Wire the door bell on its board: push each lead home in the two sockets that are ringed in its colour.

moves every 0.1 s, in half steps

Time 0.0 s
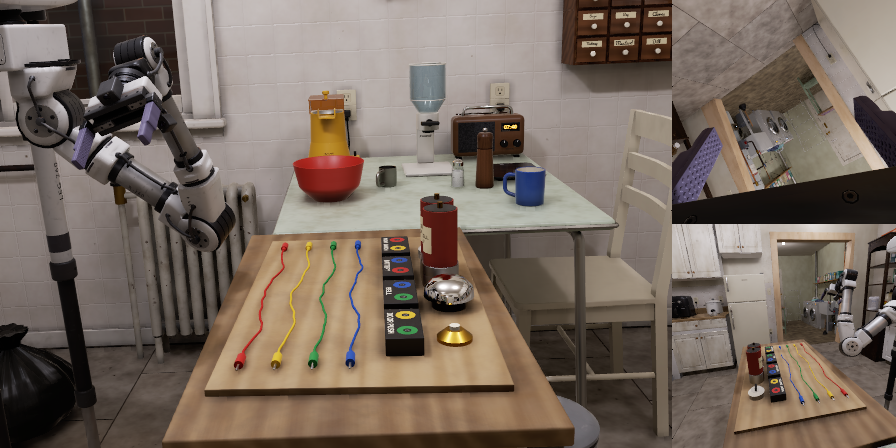C515 R413544515498555417593470478110e430594597

hold
hold
R505504497502496503500
R513508494507492510500e507490507
R522514490511488517500e514482515
R531520489514480525500e519474521
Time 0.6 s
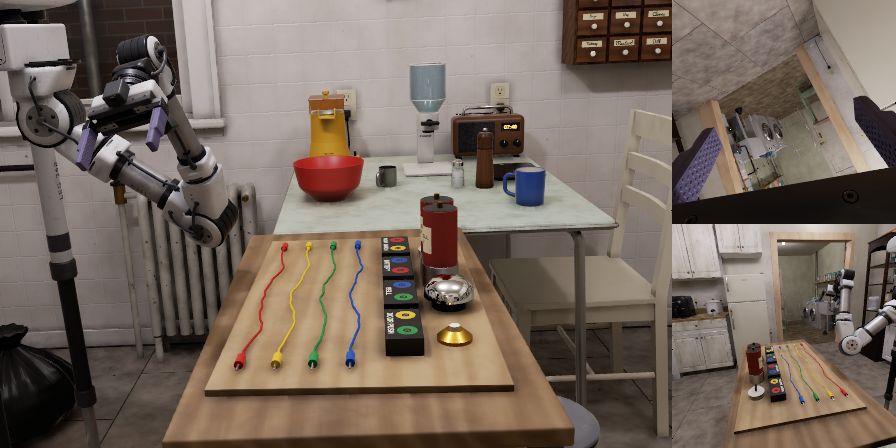C515 R416546514498560420596479482110e432592598

R541528485518472531500e523470523
R551536486523464535500e524462530
R563548490528458539500e526456536
R576558496530448542500e527450545
R589570504533436543500e527446549
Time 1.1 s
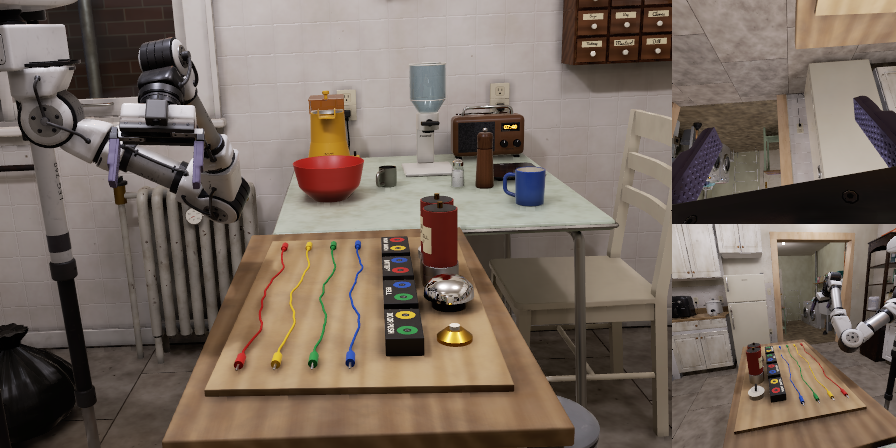C515 R432557511503576436597512519110e438582606

R602578517535426542500e523440554
R614588535536416541500e519436559
R625594556537406538500e517432566
R632600581536398534500e512430569
R638600608535392527500e506426570
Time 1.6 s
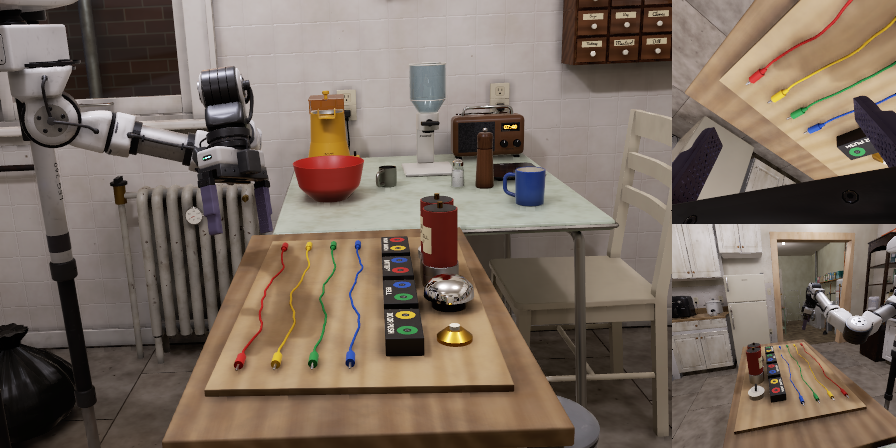C515 R462581525512595470545522587110e443566622

R638596637535386520500e498428570
R633588664534384511500e493430567
R626578685534384504500e488432565
R614564703532386498500e482434564
R597548714531390492500e479436559
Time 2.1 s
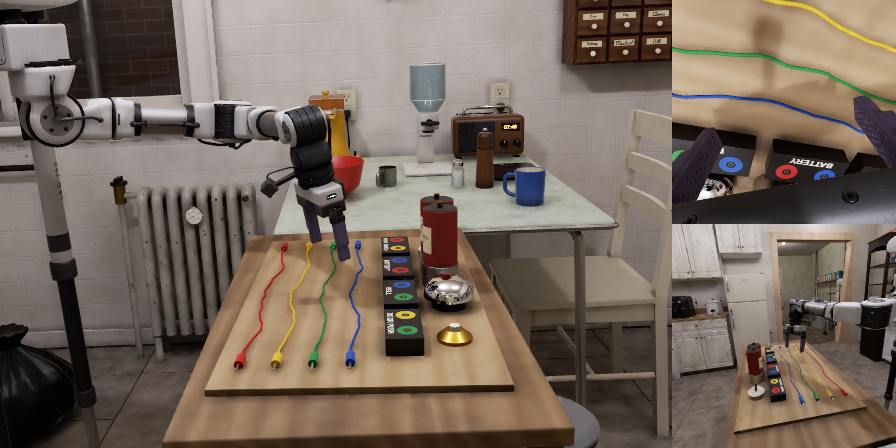C515 R494602571513598514448495585110e441549639

R578532717529398486500e479436552
R559518710528408481500e479442548
R543506697526418481500
R529496675524428482500e477460534
R518492648521442484500e482458524
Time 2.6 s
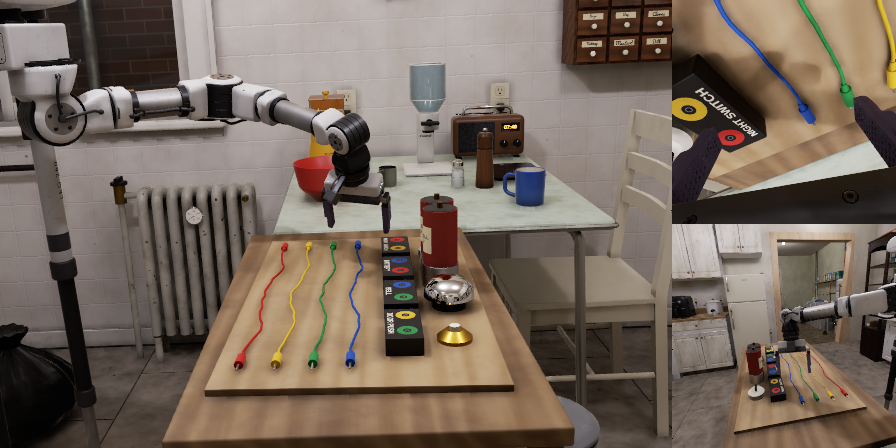C515 R507604621505590543403494524110e435536651

R510488618516456485500e484464520
R504492583512470490500e487484516
R502492547507482493500e496486505
R499498517e498492501
Re500498500
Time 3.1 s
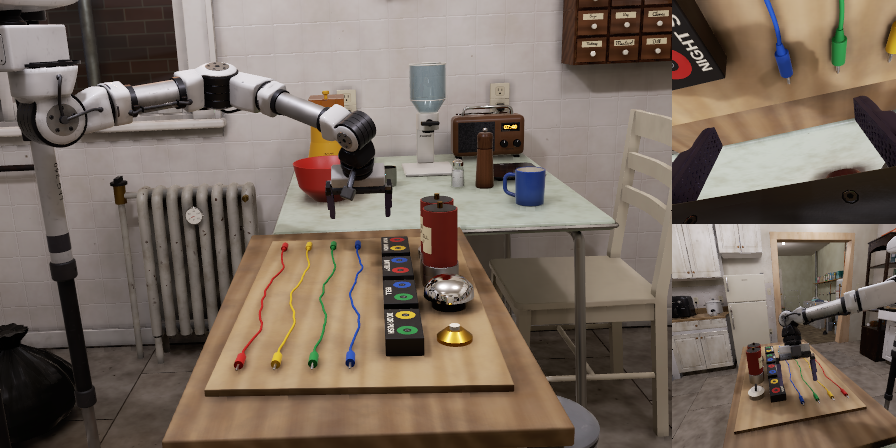C515 R507603637502586551400500504110e432530654

hold
hold
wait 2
R500508500500500500460
R498516501500500500460
R496522501500500500460
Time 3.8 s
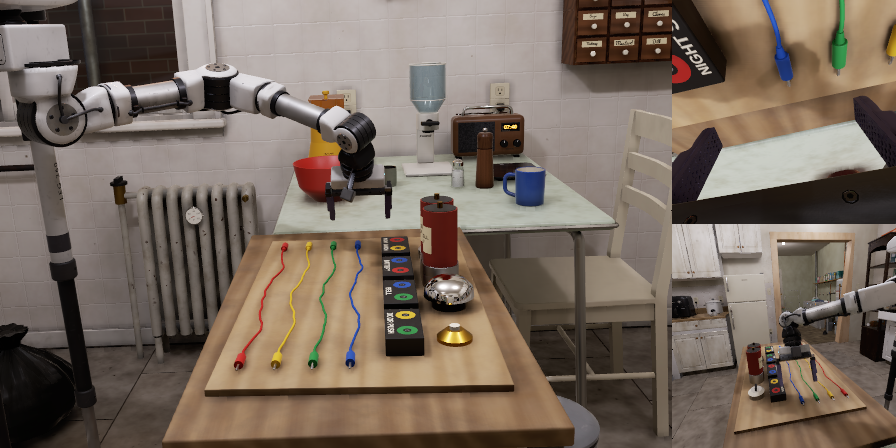C515 R507604636502586551400500505110e432531654

R496522501
R497524502500500500460
R497524502500500500460
R497524502500500500460
R496522501502500499470
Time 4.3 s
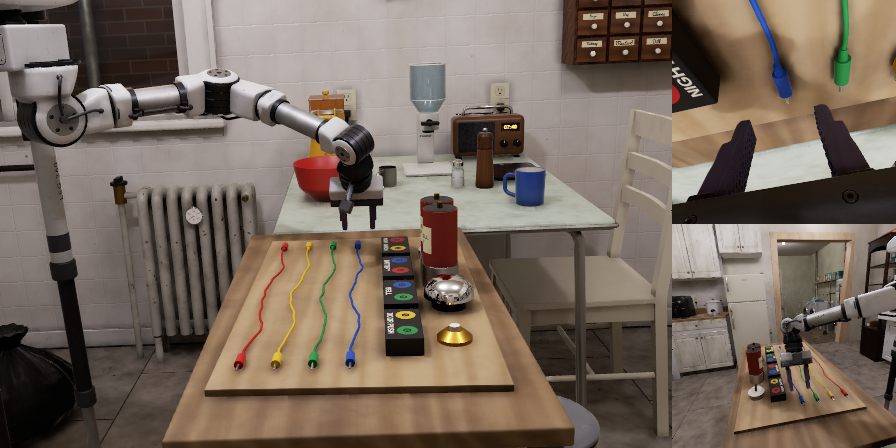C515 R506610637502586551400500505043e432534654

R498522501
R497522499
R498522501
R498522501
R498522501500498500500
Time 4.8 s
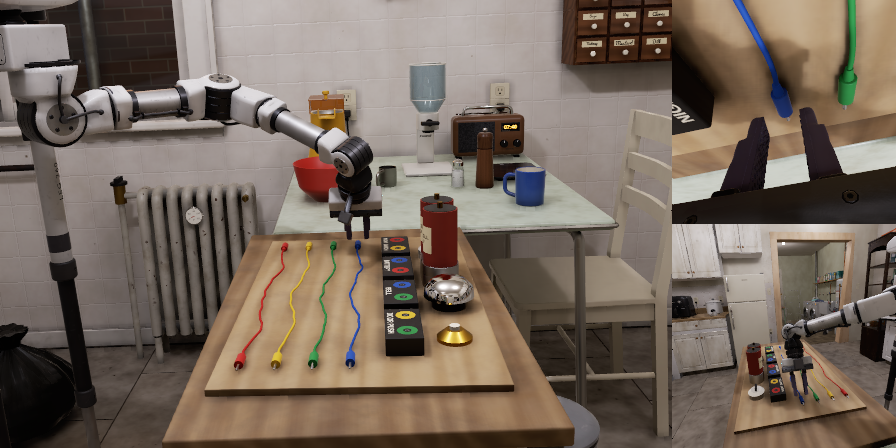C515 R506616637503586552400500505027e432537654

R500522500
R500520500
R500518500
R500512500
hold
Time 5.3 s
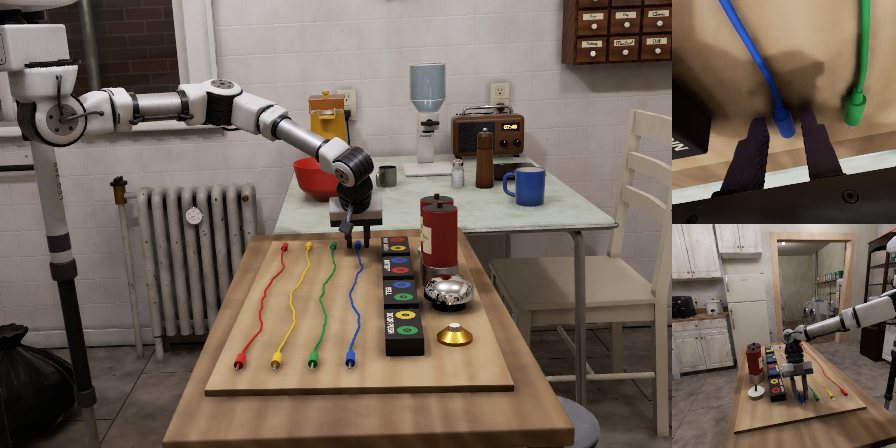C515 R506621637502586552400500504027e433540653

hold
R500500500500500500473
hold
hold
hold
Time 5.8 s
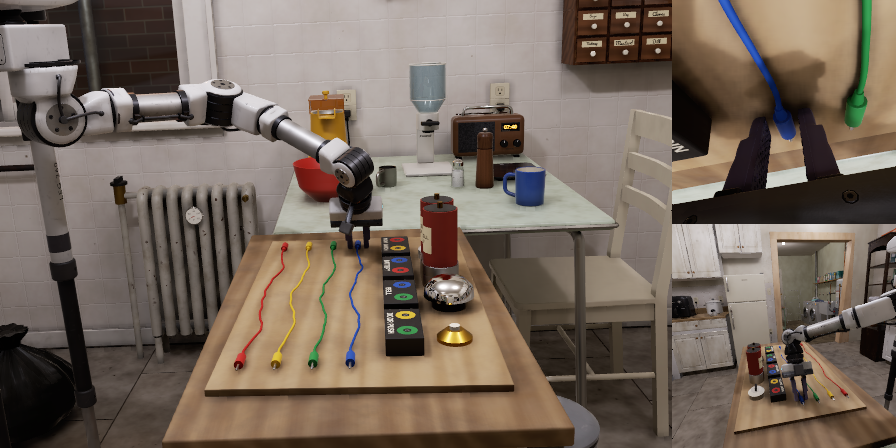C515 R506621637502586552400500504017e433540653

hold
hold
hold
hold
R496480501
R493460500497502499500
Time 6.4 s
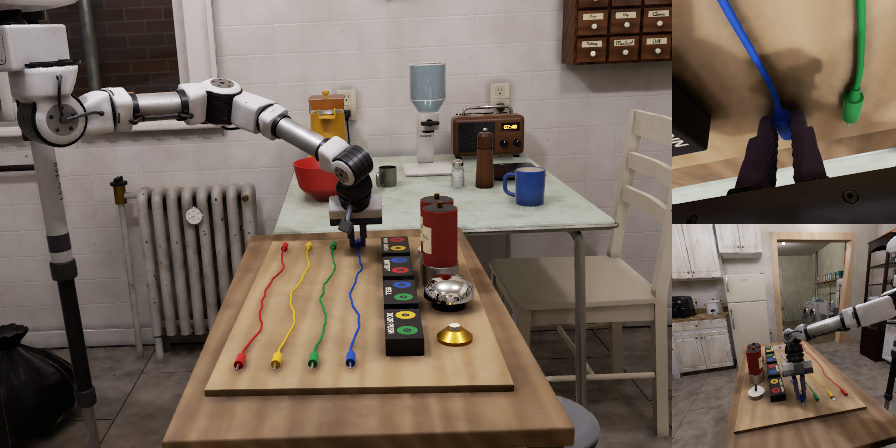C515 R505618637502586552400500504013e433539653

R487436499488508496500
R483424492480514494500
R479416478466520491500
R476420460456524491500
R478434440448520491500
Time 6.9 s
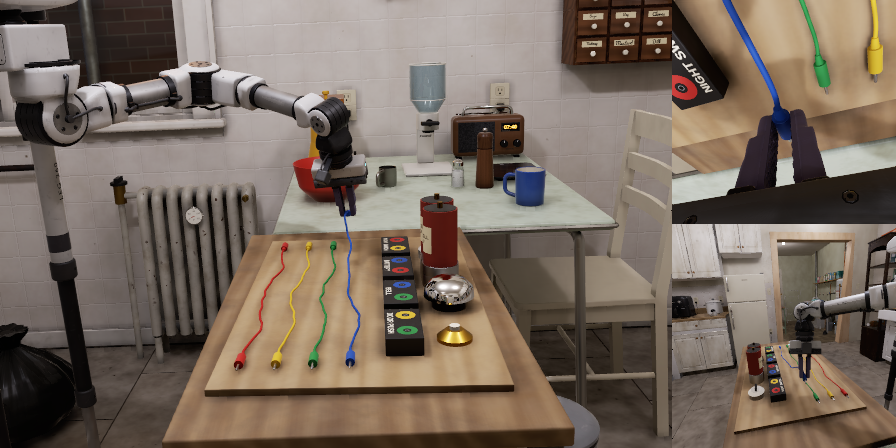C515 R500599632515595526402510518013e421530666

R480448422444516491500
R484462410442510495500
R486472406438504497500
R488476405440496499500
R489478407441490501500
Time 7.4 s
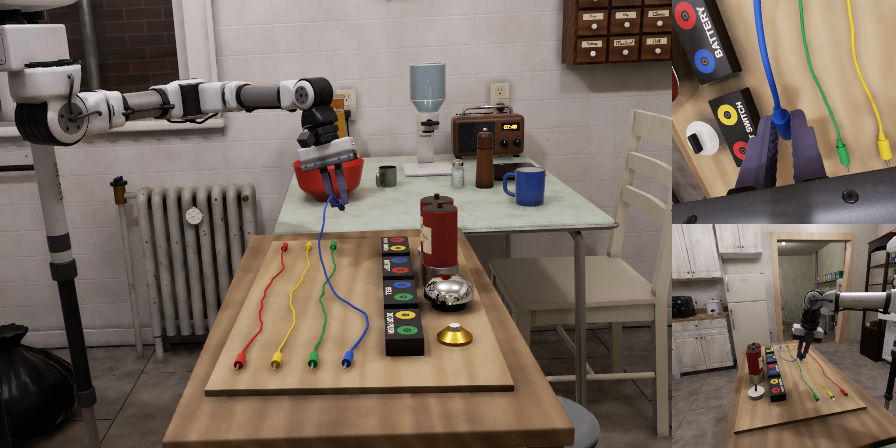C515 R497590609519595476403523512013e412539674

R493478409443484504500
R501484413444478506500e492572498
R519492423448472505500e498576489
R538504434450468504500
R559514459453464505500
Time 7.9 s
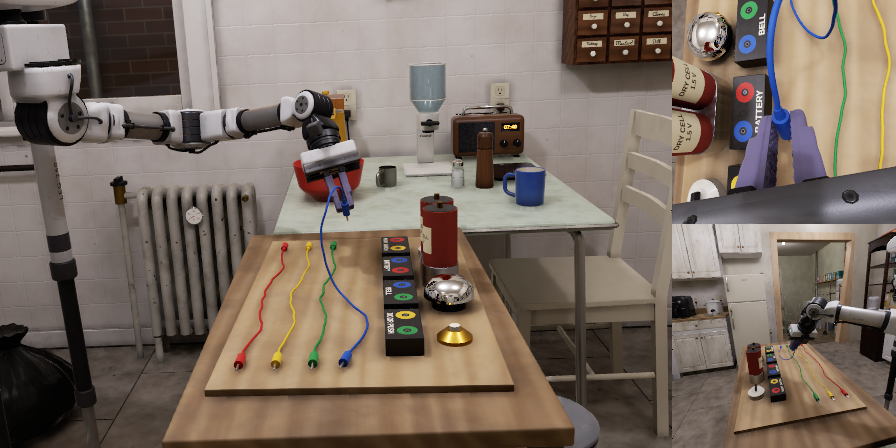C515 R501588589526576440404518480013e411556673

R570526483454462504500
R574530499457460504500
R568534506461460502500
R567540507468464502500
R562548507477472501500
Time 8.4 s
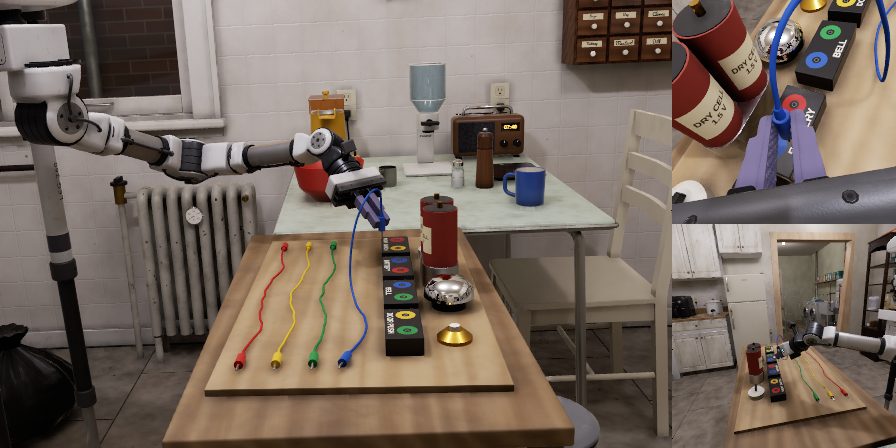C515 R519597589546555430416502447013e409574667

R552544502486482500500
R536536500
R519520500
hold
hold
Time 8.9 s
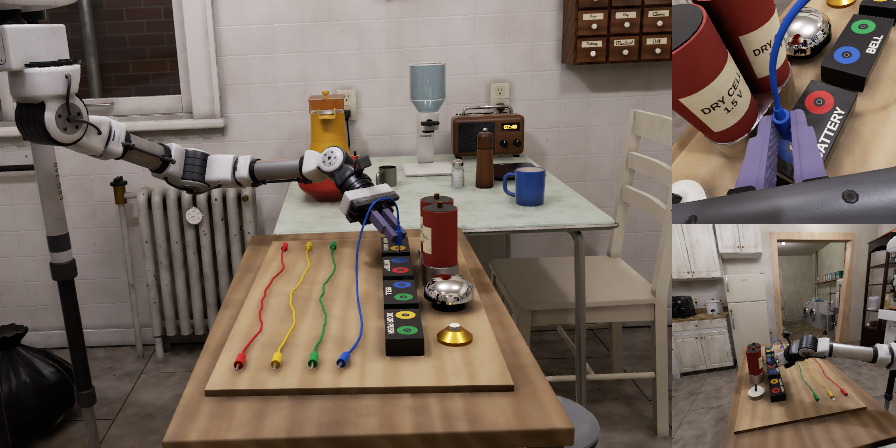C515 R525603589550551430419500442013e412579662

hold
hold
hold
hold
hold
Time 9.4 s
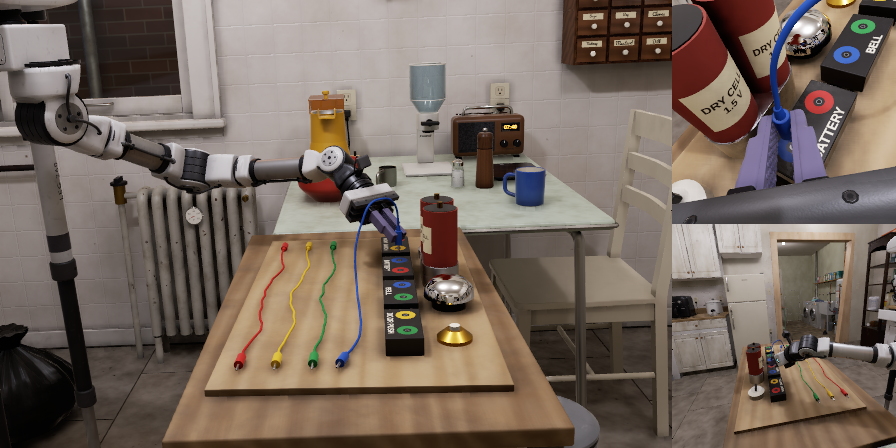C515 R525603589550552430419500442013e412578662

hold
hold
R502510499
R503520498
R501524497
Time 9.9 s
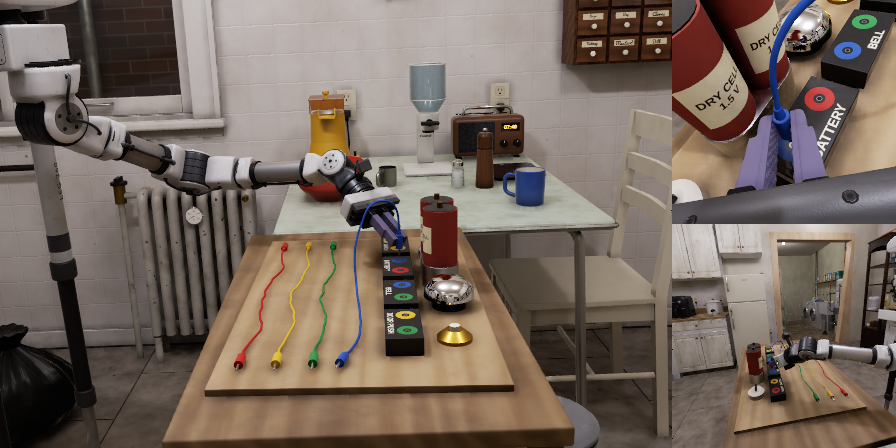C515 R525606589550552430418500442013e412579662

R500520500
R500520500
R500524500
R500528500
R500532500
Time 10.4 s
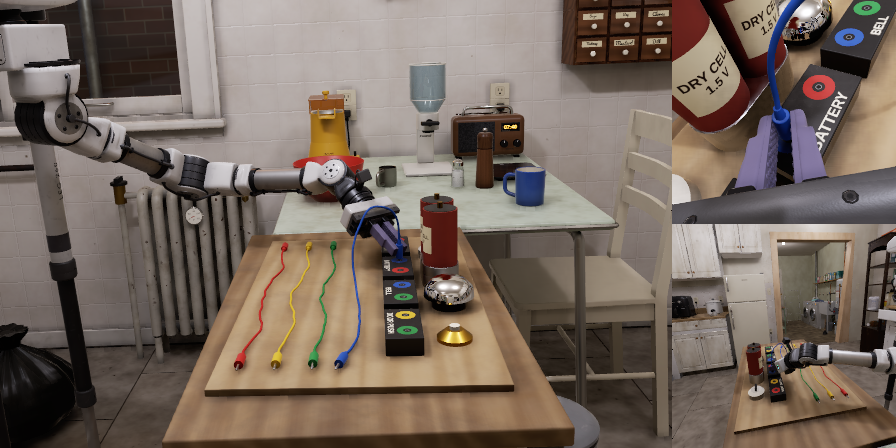C515 R525610589550551430419500442013e411582660

R502530499
R502532499
R502526499
hold
hold
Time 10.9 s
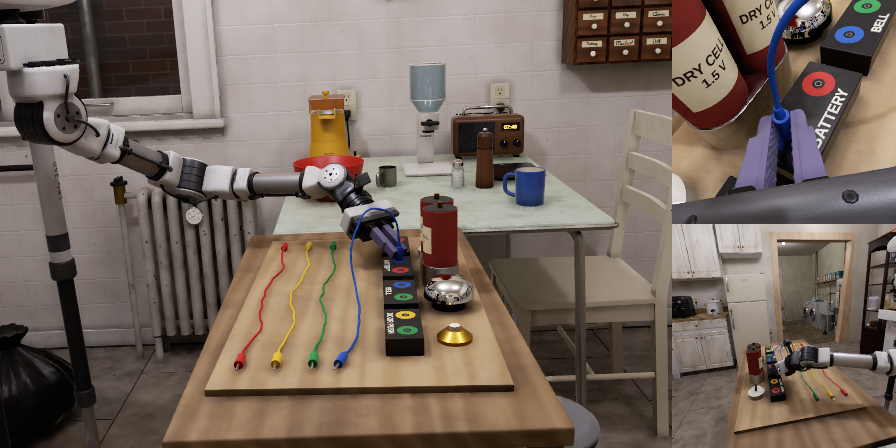C515 R525612589551549429419500442013e410584660

hold
hold
hold
hold
hold
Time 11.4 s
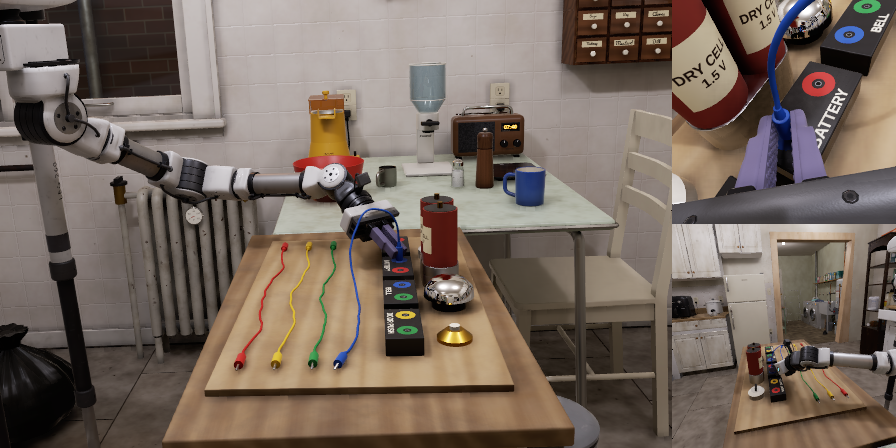C515 R525612589551549429419500442013e410584660

hold
hold
R502512499
R502500499505500504521
R501496497
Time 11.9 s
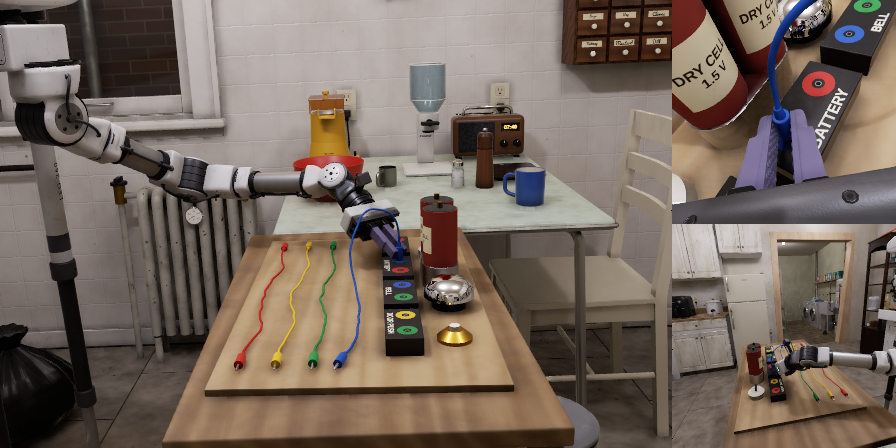C515 R525612589550550430418500442013e410583660

hold
hold
hold
hold
R498498504
R491490515
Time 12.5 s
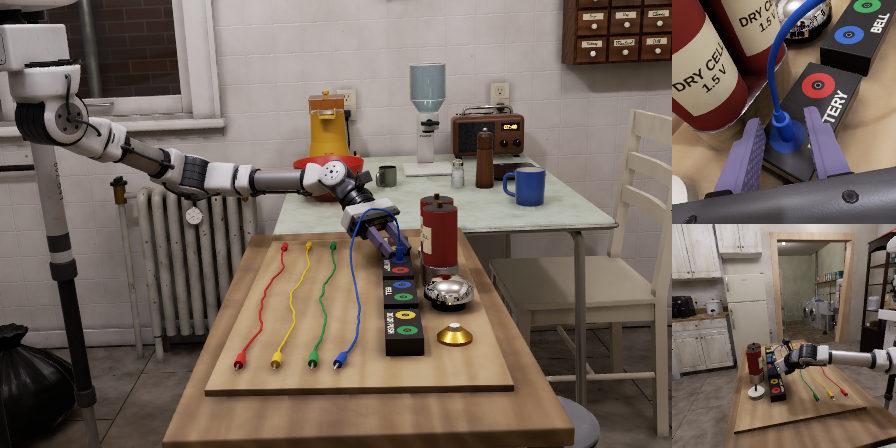C515 R525611589550551430418500442034e411582660

R479478530
R469464544494496502500
R464454550486490507500
R467448548476482511500
R471446540469476515500
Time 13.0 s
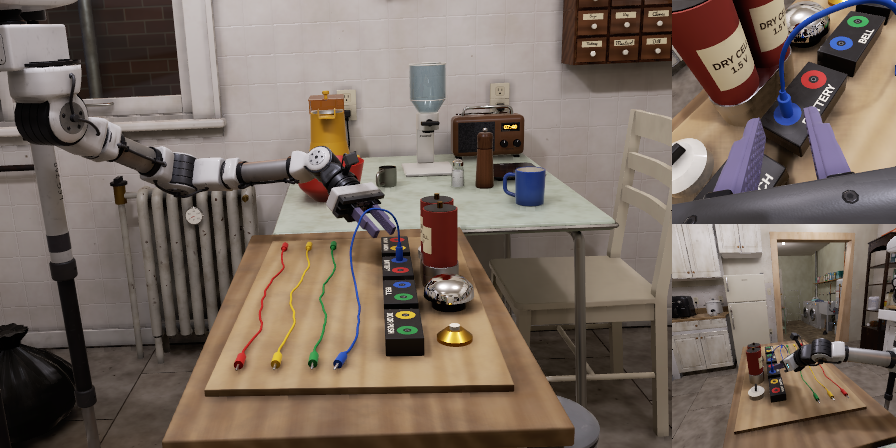C515 R518602599553547429423492437034e401582668

R478446529466474517500e455516515
R484448523464474519500e463514510
R488450515466476517500
R490452511469478515500
R493460500477484513500e487474523
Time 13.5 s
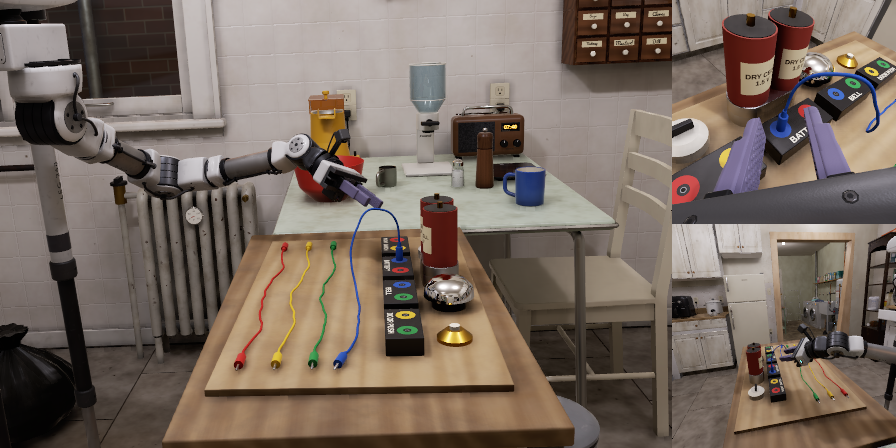C515 R514588605562535430442461428034e392584671

R495470492484488508500e492444536
R491472479486494507500e502390554
R492478484487492509500e510340558
R492480481483484514500e521318543
R490482463476476518500e528330517
